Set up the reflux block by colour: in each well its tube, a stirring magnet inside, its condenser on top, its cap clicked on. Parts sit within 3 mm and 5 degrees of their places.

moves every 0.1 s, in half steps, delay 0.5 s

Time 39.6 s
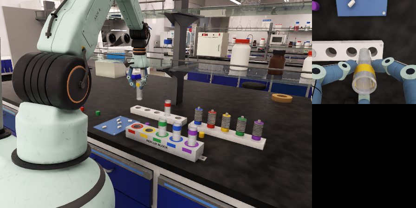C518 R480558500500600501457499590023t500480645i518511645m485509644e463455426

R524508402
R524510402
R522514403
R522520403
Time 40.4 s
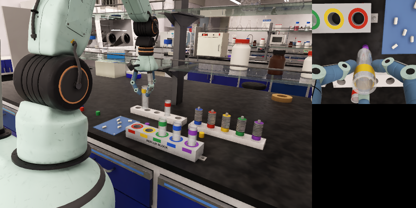C518 R490556456500600501457499590023t500480645i518510645m485509644e461438397

R502518490
Rt500511495i486490492m511495494
R500500500t500510496m511495495
Rt500513495i484489491m513494494
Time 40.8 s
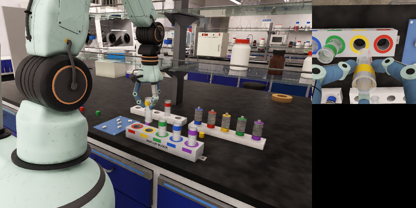C518 R494563437500600501457499590023t500480645i518510645m485509644e460435389

Rt500516492i480487488m517491490
R502508501498500499500t500517491i479487487m519490489
R504518500496500500500t500516492i480487488m518490490
R504526500m517491490
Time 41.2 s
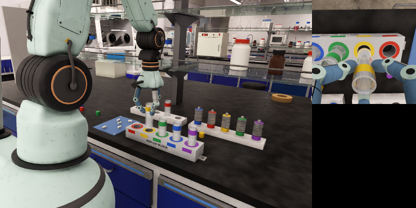C518 R495566435500600500457500590023t500480645i518510645m484509644e461436390

R503530499
R500532500
R500532500
R500524500
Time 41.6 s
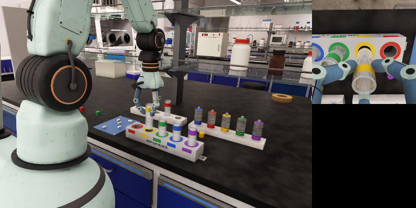C518 R495567435500600499457501590023t500480645i518510645m485509644e462436391

R501514498m516491491
hold
hold
hold
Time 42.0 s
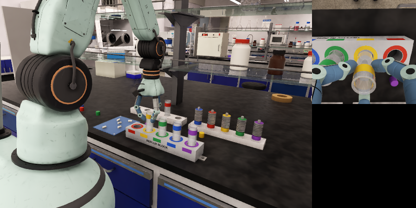C518 R495574435500600498457501590023t500480645i518510645m485509644e466439396

Rt500511495i485490492m512493494
R500502500t500504498i494497497m504497498
Rt500499500i501500500m499500500
Rt500497500i502501500m497502500
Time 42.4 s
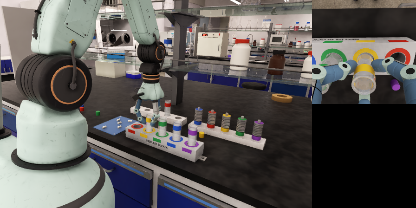C518 R495577435500600498457501590023t500480645i518510645m485510644e468440398

Rt500497500i502501500
hold
hold
hold
R500486500t500498500i501501500m498501500
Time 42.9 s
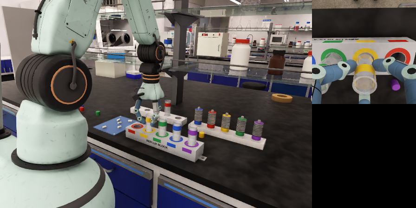C518 R495577435500600498457501590026t500479645i520511645m484510645e468440398

R500468500
R500456500
R501452503t500498501i501500501m497501501
R508454523t500497501i502501501m496502502
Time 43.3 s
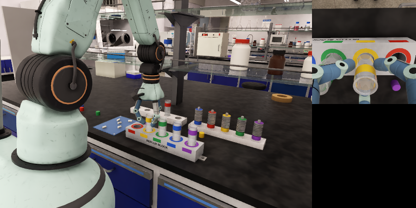C518 R495577435500600498457501590030t500477645i522512645m482512644e468440399

R518462546500500500500t500497501i502501501m495502502
R527474571t500497501i502501501
R533484589
R535492596502500501500
